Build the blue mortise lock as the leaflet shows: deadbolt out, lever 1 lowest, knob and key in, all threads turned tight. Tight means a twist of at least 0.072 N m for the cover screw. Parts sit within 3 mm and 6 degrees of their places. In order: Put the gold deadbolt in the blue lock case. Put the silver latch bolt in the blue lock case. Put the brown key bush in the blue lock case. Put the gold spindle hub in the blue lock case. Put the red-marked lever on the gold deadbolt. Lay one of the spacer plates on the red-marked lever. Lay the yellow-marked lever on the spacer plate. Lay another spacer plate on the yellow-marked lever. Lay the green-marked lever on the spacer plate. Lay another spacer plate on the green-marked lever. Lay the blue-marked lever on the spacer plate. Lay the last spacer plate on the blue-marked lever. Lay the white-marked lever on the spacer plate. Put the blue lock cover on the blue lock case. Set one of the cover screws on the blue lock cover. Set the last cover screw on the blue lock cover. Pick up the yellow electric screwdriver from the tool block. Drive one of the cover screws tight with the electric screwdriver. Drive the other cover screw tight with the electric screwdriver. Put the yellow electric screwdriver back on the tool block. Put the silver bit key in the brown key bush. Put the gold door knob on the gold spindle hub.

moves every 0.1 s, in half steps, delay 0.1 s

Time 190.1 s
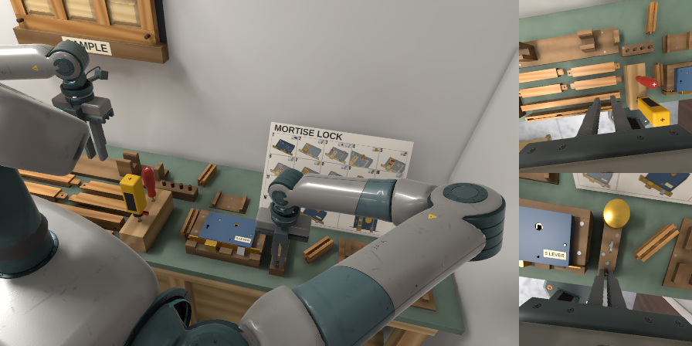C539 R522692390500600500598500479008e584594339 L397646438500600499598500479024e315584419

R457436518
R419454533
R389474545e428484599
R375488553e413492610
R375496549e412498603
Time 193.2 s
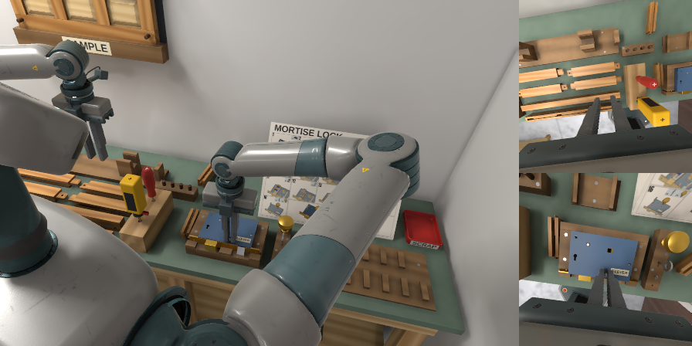C539 R489686403500600500598500479008e560590366 L397646438500600499598500479024e315583419

R501498496500500500506
hold
hold
hold
hold
hold
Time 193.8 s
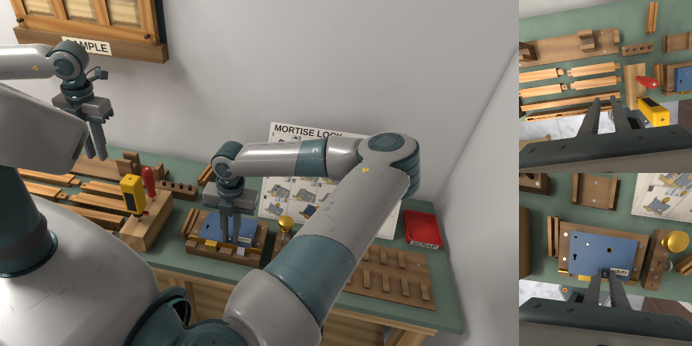C539 R489685403500600500598500479014e561590366 L397646438500600499598500479024e315583419

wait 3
R501490498
R503480497
R524478494
R550480487
R582488480
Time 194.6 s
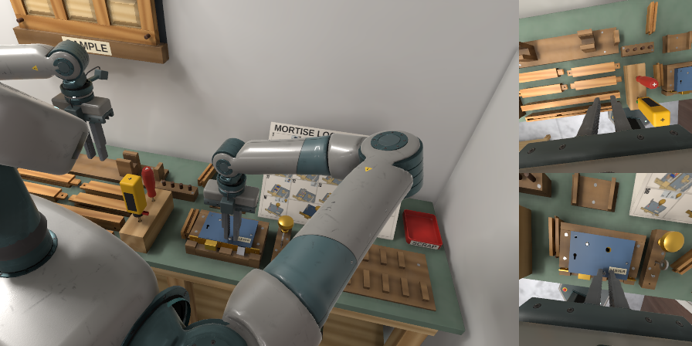C539 R492683403500600500598500479014e563588364 L397646438500600499598500479024e315583419

R608494475500500500506e571494426
R622498471
R626500473
R612512474
R596524479
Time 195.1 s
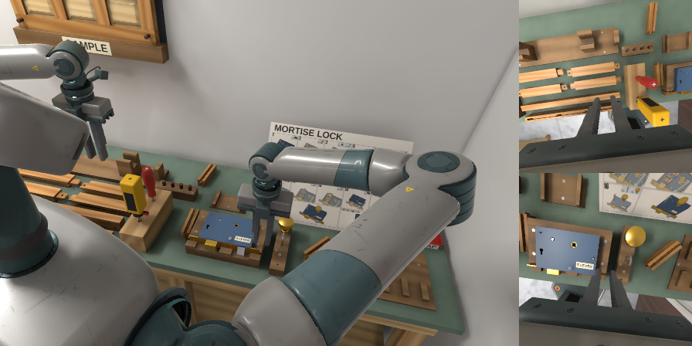C539 R513682399499600500598501479020e575588350 L397646438500600499598500479024e315583419

R564534484
R536532490
R513522494
hold
hold
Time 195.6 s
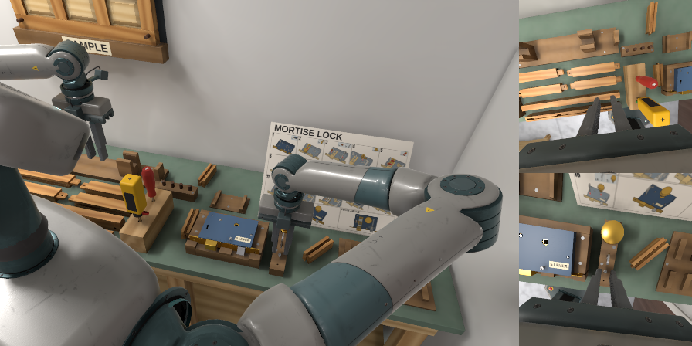C539 R524688396500600500598500479020e582592342 L397646438500600499598500479024e315583419

hold
hold
R501500498
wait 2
R501510498
R501520496e498510506
R501526496e497514507
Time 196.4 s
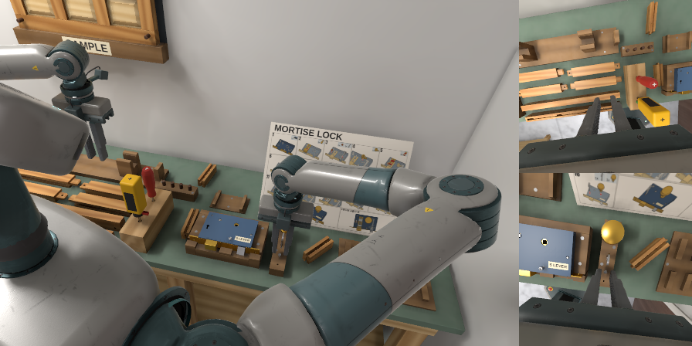C539 R524689396500600500598500479020e582593342 L397646438500600499598500479024e315583419

R501526496e498510506
R499518497e498510506
hold
hold
hold
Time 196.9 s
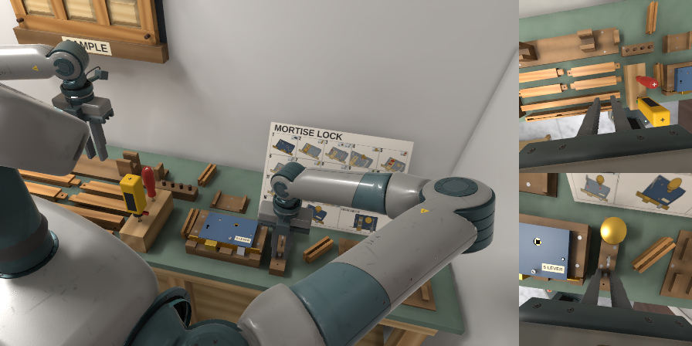C539 R524693396500600500598500479020e582594343 L397646438500600499598500479024e315584419

R501498498500500500480
hold
hold
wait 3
R501490496
R501476496
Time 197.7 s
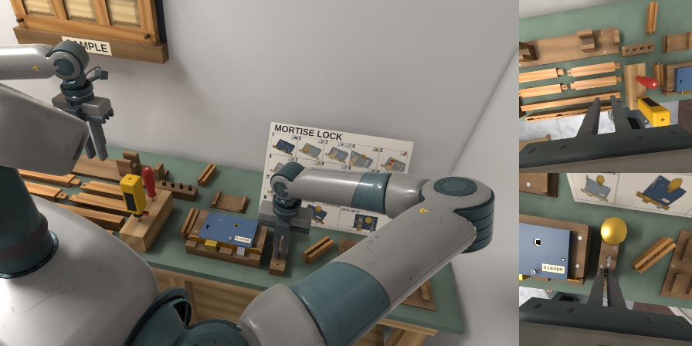C539 R524693396500600500598500479008e582594343 L397646438500600499598500479024e315584419

R499452497
R490434503
R462436522
R429452541e450472564
R401474559e428486593
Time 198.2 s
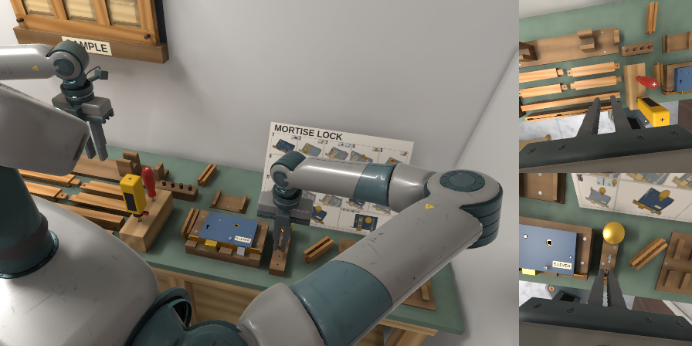C539 R521683398500600500598500479008e579588346 L397646438500600499598500479024e315584419

R387486566e414490602
R382494569
R379496570
R380498568
R382498569
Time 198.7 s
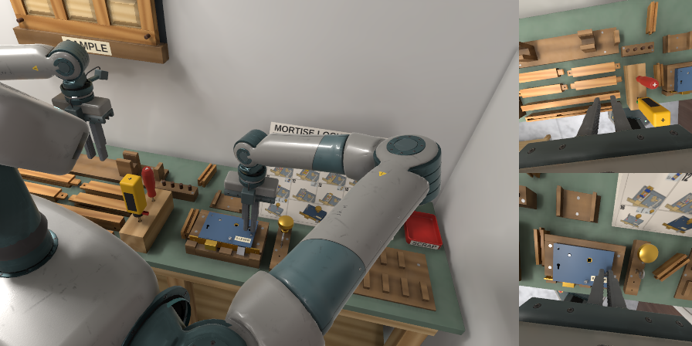C539 R498681412500600499598499479008e560588366 L397646438500600499598500479024e315583419

R387500566e398514577
R398500560e405510564
R424504544
R449508528
R476508512
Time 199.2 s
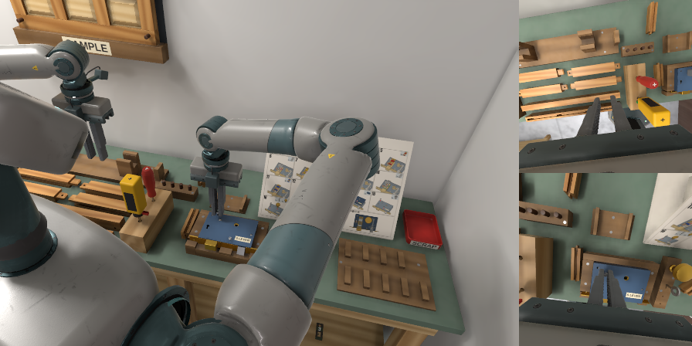C539 R477682425500600499598500479008e543590378 L397646438500600499598500479024e315583419

hold
hold
hold
hold
hold
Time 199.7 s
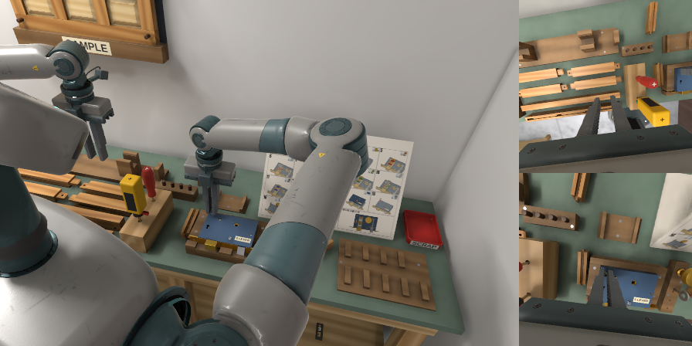C539 R475683426500600500598500479008e541591379 L397646438500600499598500479024e315583419

hold
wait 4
R501502498
R501508496
R501510496
R501508496
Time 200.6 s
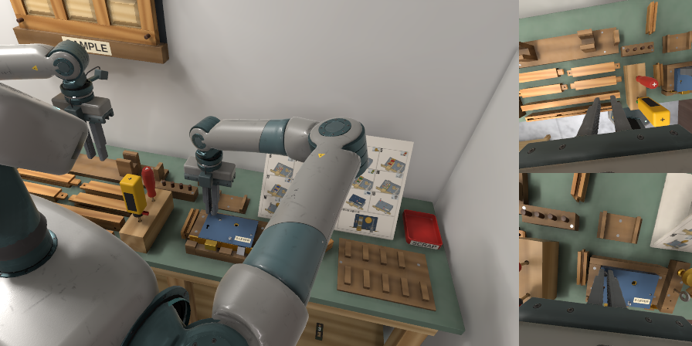C539 R475684426500600499598500479008e541592379 L397646438500600499598500479024e315583419

R501506498
R499506497
hold
R499504497
hold
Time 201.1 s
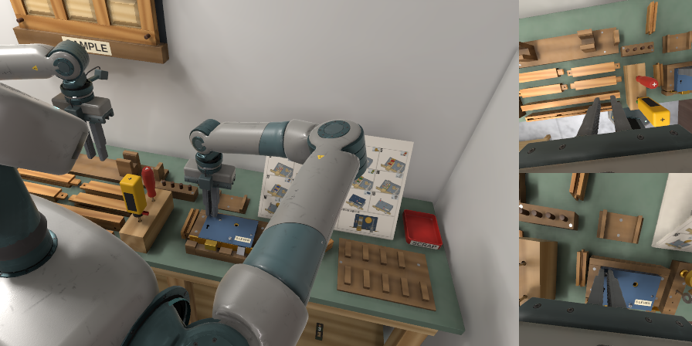C539 R475685426500600500598500479008e541593379 L397646438500600499598500479024e315583419

hold
hold
R501498496500500500510
R501496496500500500506
hold
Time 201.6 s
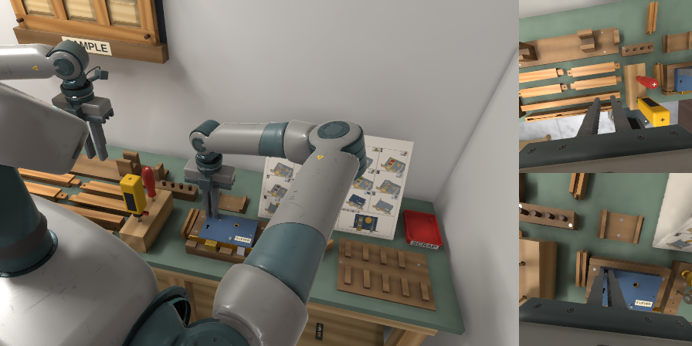C539 R475686426500600499598500479014e541593380 L397646438500600499598500479024e315583419

hold
R501498498
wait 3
R501488498
R501476498
R501450498502498501500
R498432495502496501500
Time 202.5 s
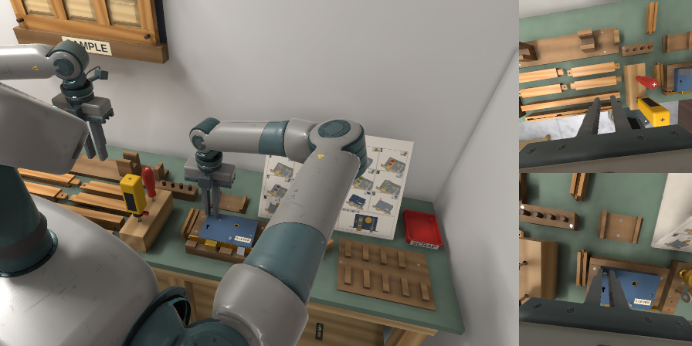C539 R475683426500600500598500479014e542591379 L397646438500600499598500479024e315583419

R492428493506484502500
R483438489509472504500e509464488
R477452487512462507500e511474489
R473464486514456508540
R473468486514456508540
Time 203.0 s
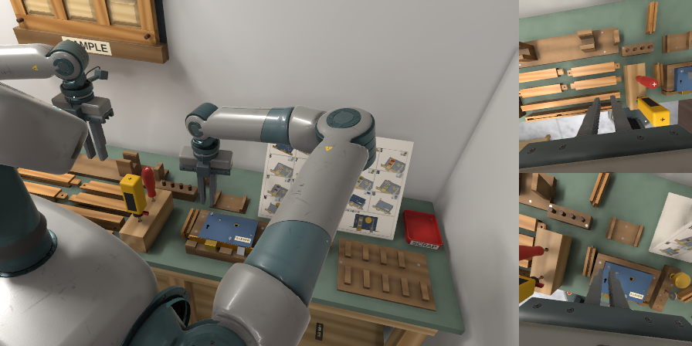C539 R471671424496600506600504498021e544584377 L397646438500600499598500479024e315583419

R472470485514456508540
R472470485514456508510
R472468485514456508500
R472468485514456508500
R472468485514456508500
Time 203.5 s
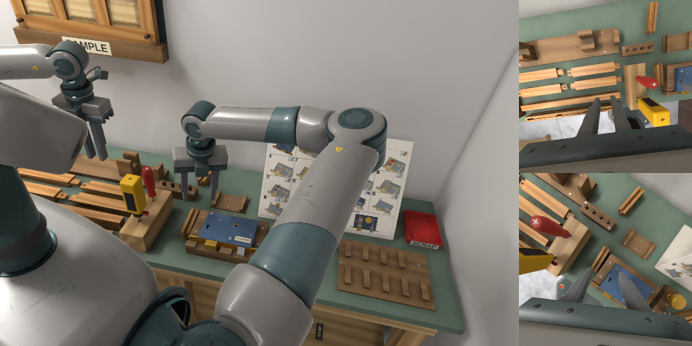C539 R465665422488598513595507530062e547583374 L397646438500600499598500479024e315583419

R472470485516456508500e515496489
R472470483516456508500e515498489
R470468482516456508500
R470468482514456508500
R472470483514456508500
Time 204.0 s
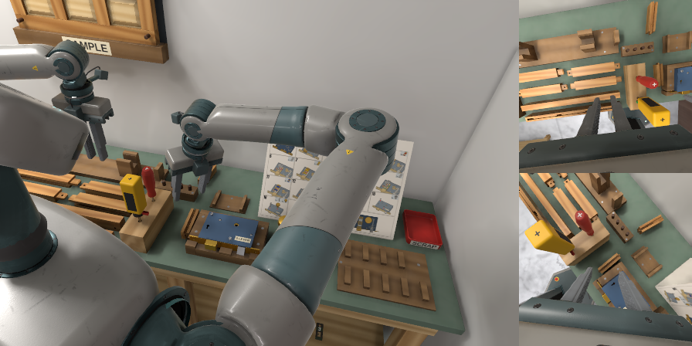C539 R459659419478596519581507559062e551582372 L397646438500600499598500479024e315583419

R472470483514456508500
R470470482514456508500
R470468482514456508500
R467468481514456508500
R464470482514456508500
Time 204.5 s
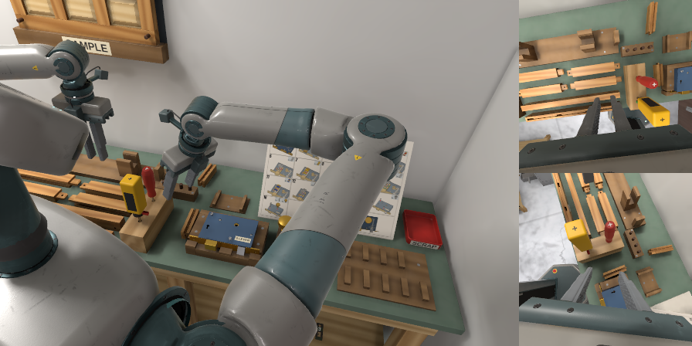C539 R453653416467592520558503581062e553584370 L397646438500600499598500479024e315583419

R450472485514456509500
R437476487511456511500e480520518
R424482491508458512500e469524527
R422486492506462513500e461524530
R434488494505470510500e464524527
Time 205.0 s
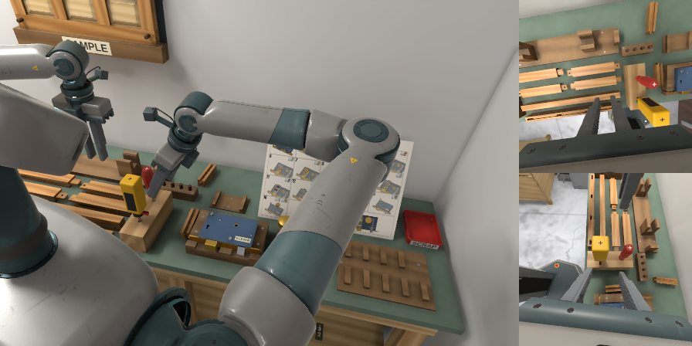C539 R440648414455588514531500595062e550588374 L397646438500600499598500479024e315583419

R451492494502480507500
R474494495500488504500
R489496496
hold
hold
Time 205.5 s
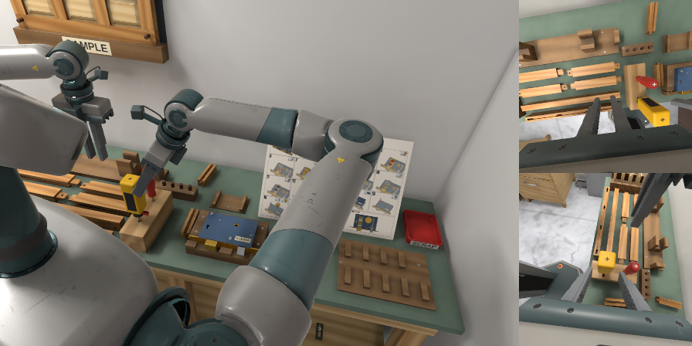C539 R434647414451587510522500598062e546590376 L397646438500600499598500479024e315583419

hold
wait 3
R497508497
R491522496
R479544499
R467562502
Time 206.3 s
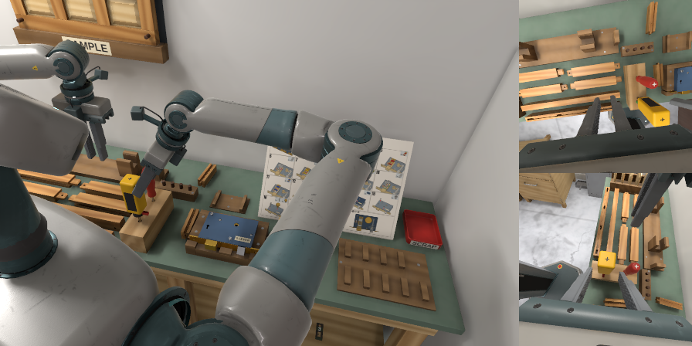C539 R433649414451587510522500598062e545592377 L397646438500600499598500479024e315583419

R457578507
R452584508
R457578507
R464564505e465540519
R473546503e473528513
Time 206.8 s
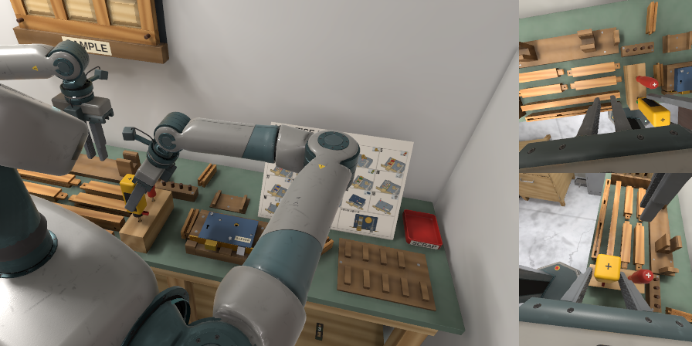C539 R424665416451587510522501598062e537602382 L397646438500600499598500479024e315583419

R482532502e481520510
Re492514505
hold
R499500497
hold
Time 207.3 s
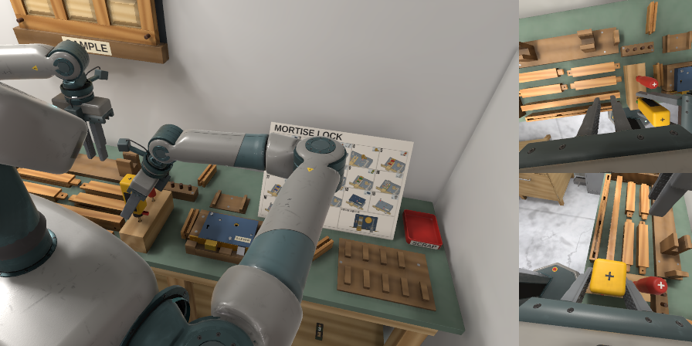C539 R421671416451587510522500598062e535605383 L397646438500600499598500479024e315583419

R501498496502500501468
hold
hold
R501498498
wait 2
R501486498
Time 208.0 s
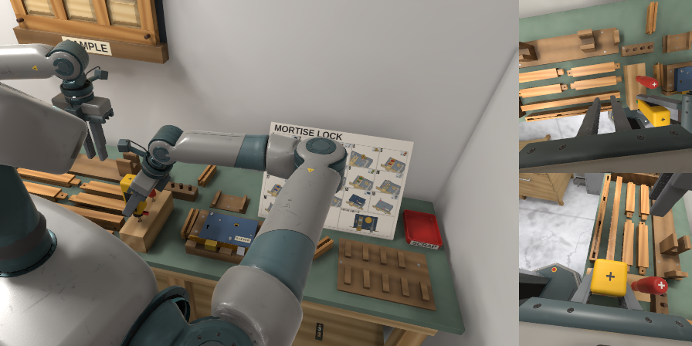C539 R421671416451586511522500598042e535605383 L397646438500600499598500479024e315583419

R501470498
R501446498
R501428496
R501416496
R506414496e500444496
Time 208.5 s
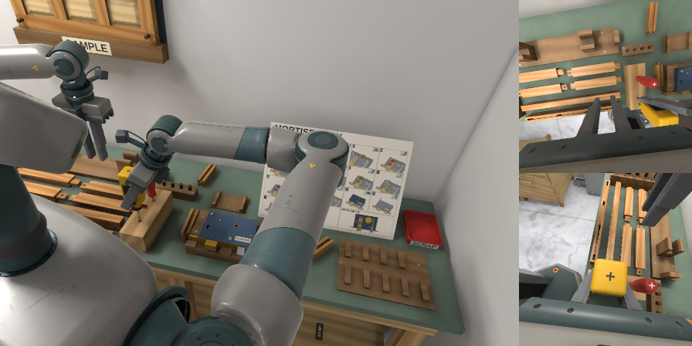C539 R421661416451586511522500598042e535599383 L397646438500600499598500479024e315583419

R526424493
R554440486
R591462481
R619480474
R635492472
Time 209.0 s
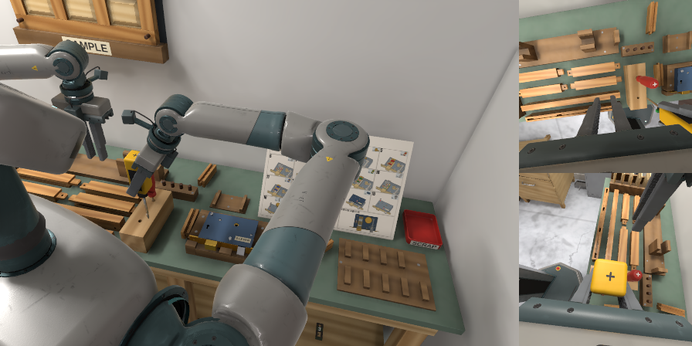C539 R433650414451586511522499598042e546593377 L397646438500600499598500479024e315583419

R640496470498500499500e610514424
R640498470e609512415
R640498470e605512409
R640498470e598518407
R640498470e590516404
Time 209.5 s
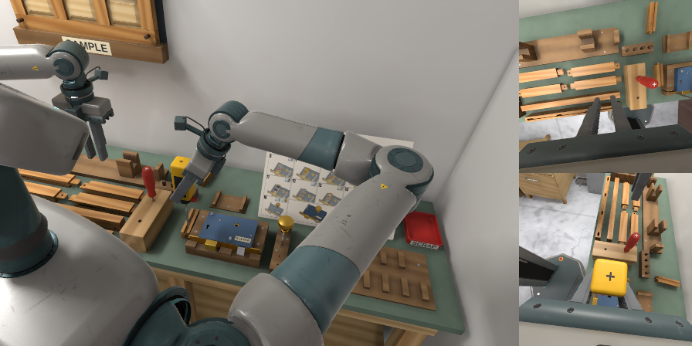C539 R462650409451586511522500598042e569596359 L397646438500600499598500479024e315583419

R635500472e581516405
R621502475e568514412
R589510480
R554518488
R524516492
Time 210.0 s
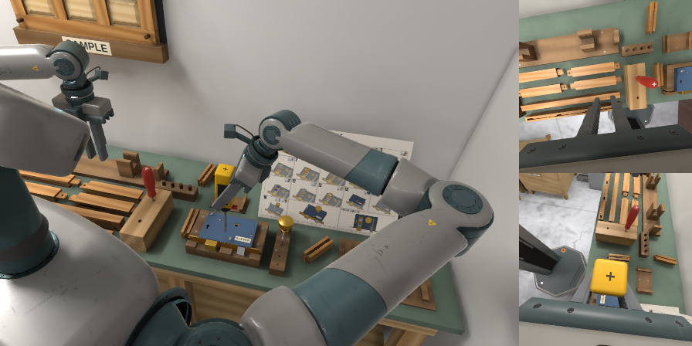C539 R484652405451586511522500598042e582599343 L397646438500600499598500479024e315584419

R508510497
hold
hold
hold
hold
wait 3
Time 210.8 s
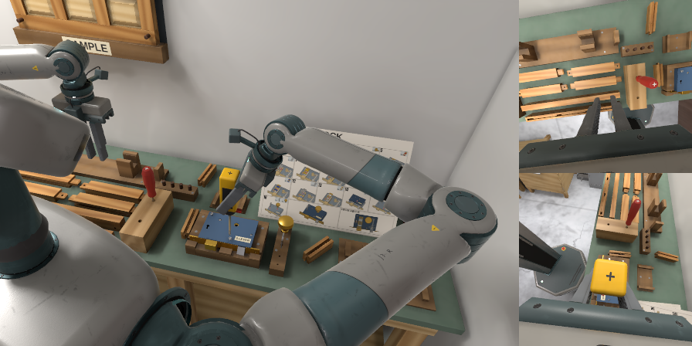C539 R485654404451587511522500598042e582600342 L397646438500600499598500479024e315584419

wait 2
R503502497
R504508495
R504512495
R501512496
R501514498
R501514498
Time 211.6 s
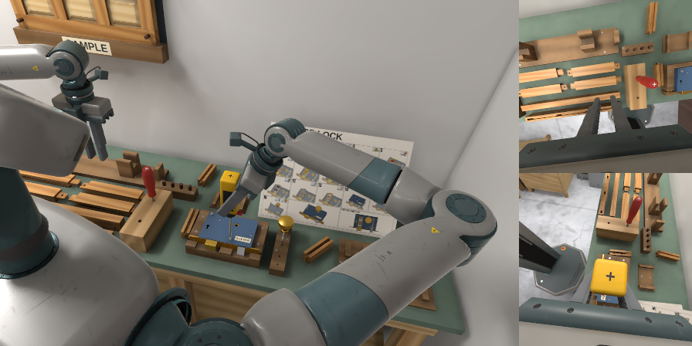C539 R485656404451587511522500598042e583602342 L397646438500600499598500479024e315584419

R501510498
R501508496
hold
R501510496
hold
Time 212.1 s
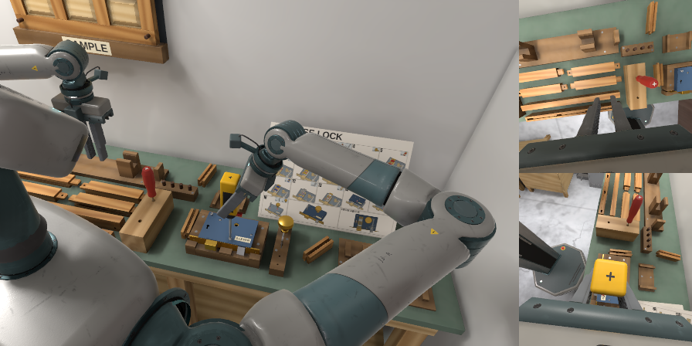C539 R485657404451587511522500598042e583603342 L397646438500600499598500479024e315584419

R501510498
hold
R501512498
hold
hold
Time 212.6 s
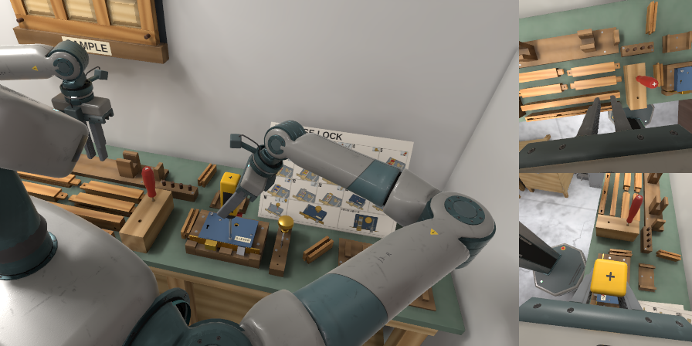C539 R485657404451587511522501598042e583603342 L397646438500600499598500479024e315584419

hold
R501512496
hold
hold
hold
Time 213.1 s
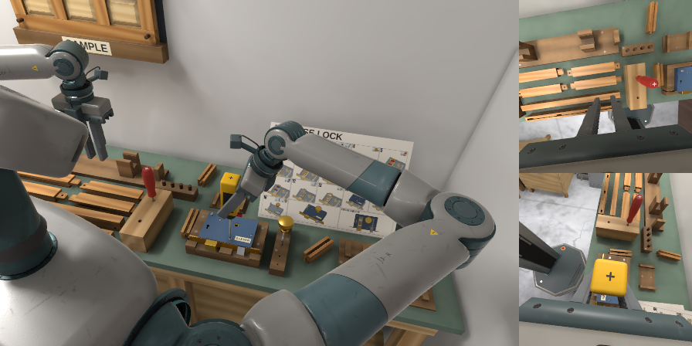C539 R485657404451586511522500598042e583603342 L397646438500600499598500479024e315584419

R501512498
hold
hold
hold
hold
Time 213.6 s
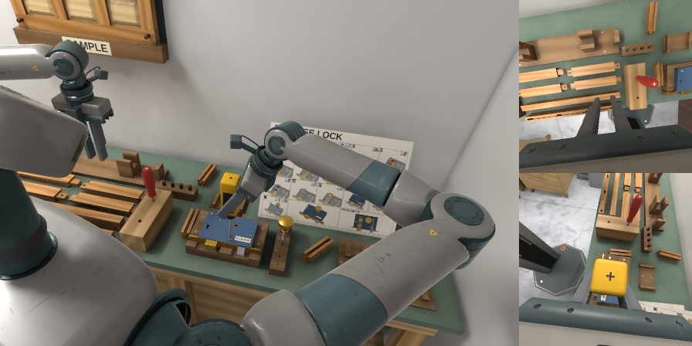C539 R485657404451587511522501598042e583603342 L397646438500600499598500479024e315584419

hold
hold
hold
hold
hold
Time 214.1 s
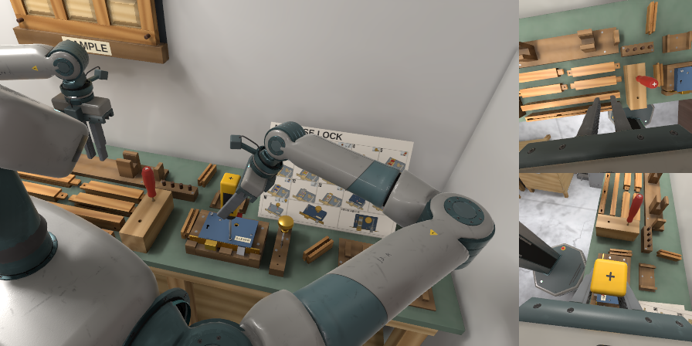C539 R485658404451587510522501598042e583603342 L397646438500600499598500479024e315584419

hold
hold
hold
hold
hold
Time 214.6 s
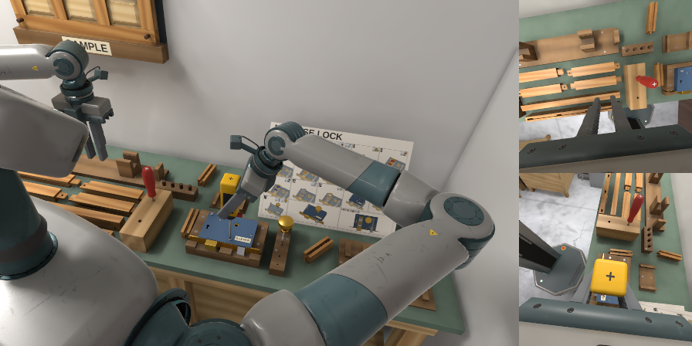C539 R485658404451586510521500598042e583603342 L397646438500600499598500479024e315584419

hold
R501508498
hold
hold
hold
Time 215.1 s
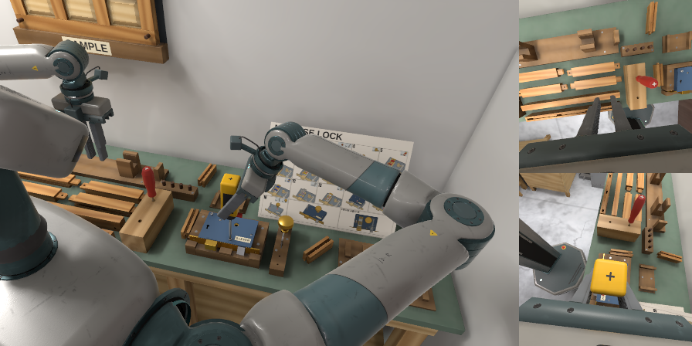C539 R485658404451587510520500598042e583603342 L397646438500600499598500479024e315584419

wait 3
R501504498
R501502498
R501500498500500500500
R501498496500498500500
R501498496500492500500
R500496496502488501500
